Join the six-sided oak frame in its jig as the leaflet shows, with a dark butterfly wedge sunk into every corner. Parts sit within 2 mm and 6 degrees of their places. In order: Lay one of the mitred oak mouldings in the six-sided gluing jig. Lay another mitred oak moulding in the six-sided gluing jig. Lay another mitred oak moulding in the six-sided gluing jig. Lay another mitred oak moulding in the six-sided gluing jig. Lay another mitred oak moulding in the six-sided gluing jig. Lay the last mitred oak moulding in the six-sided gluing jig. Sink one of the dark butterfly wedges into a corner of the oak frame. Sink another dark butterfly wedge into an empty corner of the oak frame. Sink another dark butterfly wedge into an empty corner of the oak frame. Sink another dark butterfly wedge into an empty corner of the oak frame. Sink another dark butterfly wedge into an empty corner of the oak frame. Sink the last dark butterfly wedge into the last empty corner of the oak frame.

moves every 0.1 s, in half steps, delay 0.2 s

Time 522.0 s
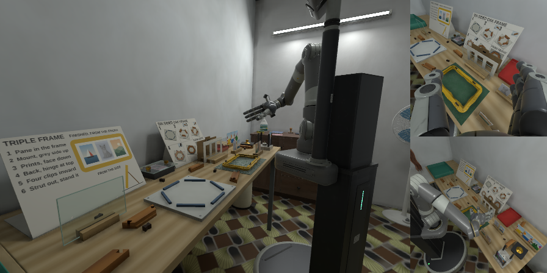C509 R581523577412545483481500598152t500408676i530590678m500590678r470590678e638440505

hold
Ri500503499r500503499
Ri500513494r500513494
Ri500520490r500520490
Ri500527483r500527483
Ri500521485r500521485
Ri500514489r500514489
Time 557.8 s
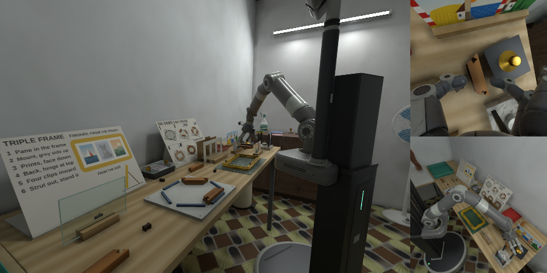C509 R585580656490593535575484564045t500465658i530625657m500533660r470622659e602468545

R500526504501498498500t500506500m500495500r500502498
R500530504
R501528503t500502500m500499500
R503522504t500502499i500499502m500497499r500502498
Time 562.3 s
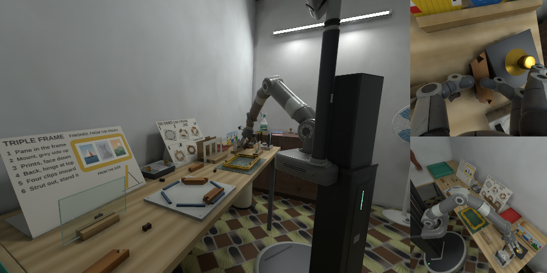C509 R586590657490593536575484564009t500480656i530614666m500511654r470616664e602473550

Rt500505499i500497502m500498502r500492505
Rt500503500i500497502m500501504r500492505
R495508496496502498500t500502500m500503504r500492505
R493510492495506497500t500501500i500499500m500504504r500494503
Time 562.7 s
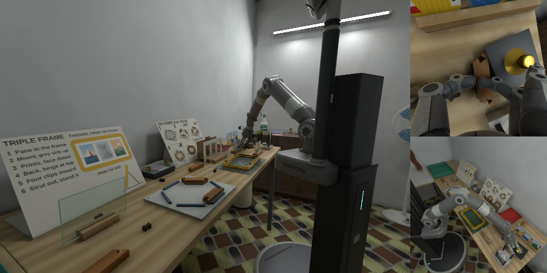C509 R586590657490593536575484564002t500483657i530611668m500508654r470605671e602472549

R492510489495506497500t500502500i500503498m500503504r500501499
R491510487493508497500t500499501i500512491m500506505r500514491
R489512486494510495500t500497501i500513489m500509505r500516490
R489512486494508495500i500507494m500509505r500516489
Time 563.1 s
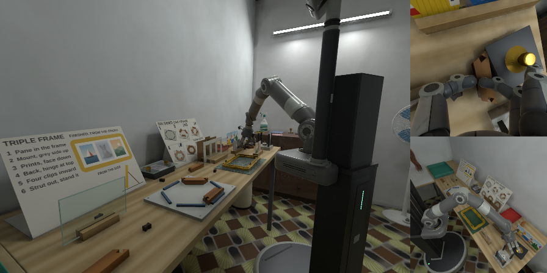C509 R586589656493594534578484560004t500484657i530610669m500511656r470602673e600473549

Ri500505496m500508505r500513490
Ri500506495m500505505
Ri500506495m500504505
R500500500500500500500i500505496m500504506
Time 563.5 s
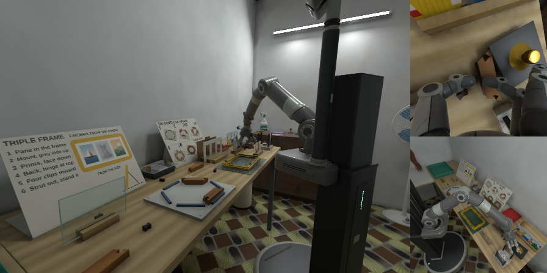C509 R584589654497595531580484557014t500481658i530618663m500519658r470621660e595474548

Rt500499500i500504496m500503506r500501499
R501504503
hold
hold
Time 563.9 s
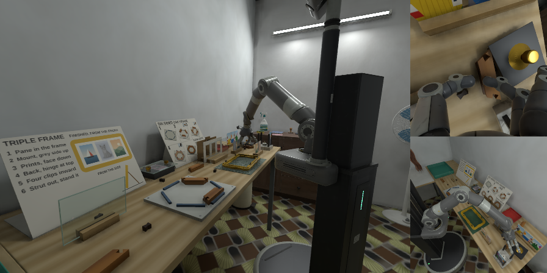C509 R584588654497595532580483557015t500481658i530624658m500518661r470624657e595474547

R499492502t500492500m500512503
R496478503t500484501m500523502
R488464507503502504500t500484502m500519499
R476456509506504505500m500507497
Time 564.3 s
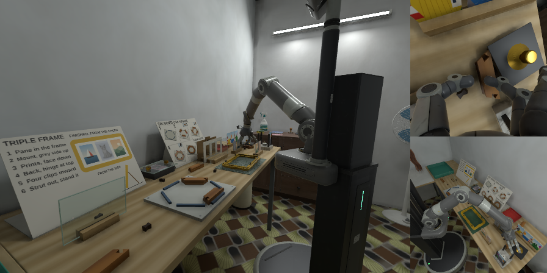C509 R584587655497595532580483557025t500477658i530624657m500525663r470625657e595474547

R469450501506504507500t500495501m500498498
R468448489506502507500t500498500
R469452486504500506500t500500499m500498499
R472462489502500505500t500500499
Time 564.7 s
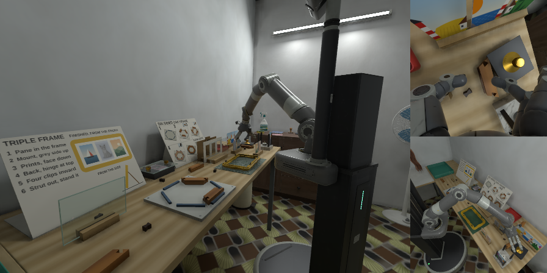C509 R579577655494593535582485555049t500464659i530625657m500536661r470625657e595470544

R477472493500500504500
R483478494
R491488496
hold
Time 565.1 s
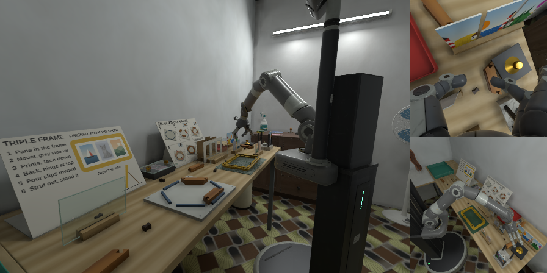C509 R573569653490593537583487554047t500464658i530625657m500534660r470625657e595466539

R502500501
hold
Rt500501500i500499501m500500501r500499501
Rt500512507i500491507m500497507r500491508
Rt500535513i500453528m500490519r500453528
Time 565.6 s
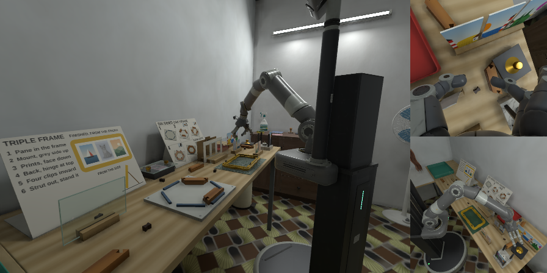C509 R572568653490593536583487554047t500464658i530625657m500534660r470625657e595465538

Rt500557510i500416533m500485525r500415533
Rt500570494i500406522m500479519r500405522
Rt500557485i500434507m500483508r500435507
Rm500489502
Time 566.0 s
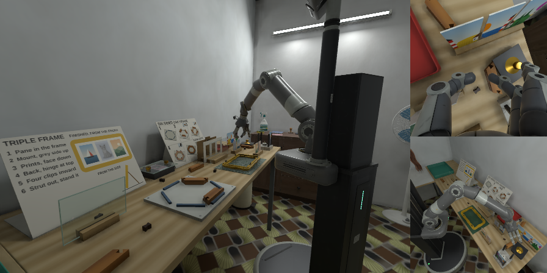C509 R572568653490593536583487555016t500490673i530584683m500530680r470583683e595465538

Rt500526483i500487499m500483499r500485498
Rt500514490i500489495m500478496r500488495
Rt500503495i500488482m500462479r500488482
Rt500488501i500493460m500467458r500492460
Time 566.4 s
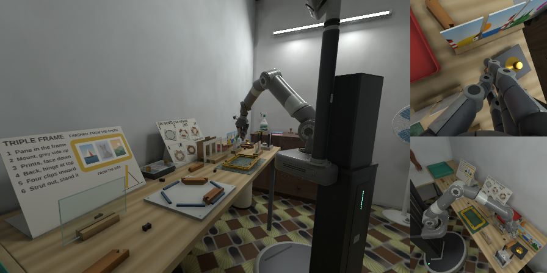C509 R572568653490593536583487555000t500526673i530519690m500541691r470518690e595465538

Rt500477503i500506451m500473447r500506451
Rt500477505i500512464m500477451r500512464
Rm500475463r500510486
Rt500490504i500505494m500486480r500506497
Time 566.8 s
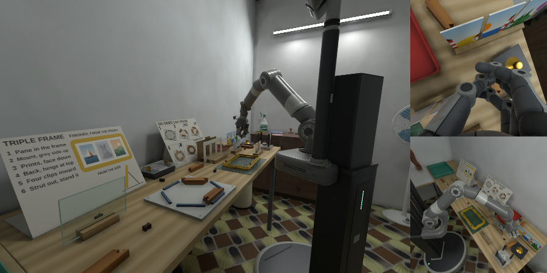C509 R572568653490593536583487555000t500525666i530504650m500539674r470502650e595465538

Rt500494501i500502498m500498494r500503497
R501502503m500499495
R507506512505502504500
R515512525510504507500
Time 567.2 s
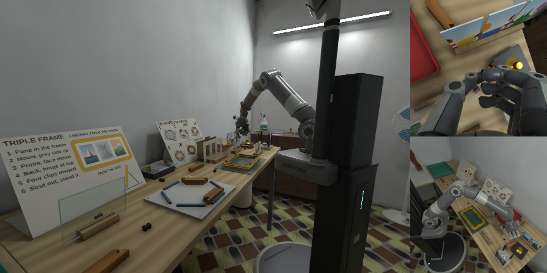C509 R572568653490593536583487554000t500503675i530514632m500515637r470513634e595465538

R522520537514506509500
R524524547515508509500
R527526550514508509500
R527522546512506508500
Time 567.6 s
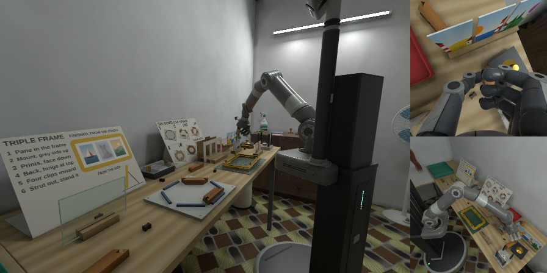C509 R575571658488590542585487551000t500500676i530514632m500514633r470514632e597466541

R521516536510506507500
R514512526508504506500
R507506514
hold
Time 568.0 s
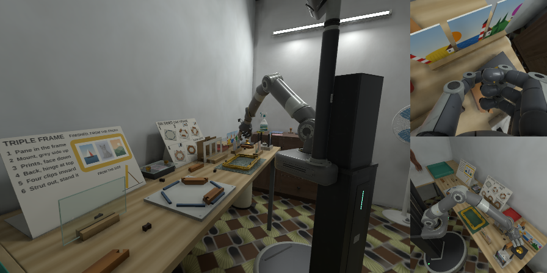C509 R580576668486585550588488546000t500500676i530514632m500514633r470514632e601470547

R500500500
R500500500
R499502497
R496510485
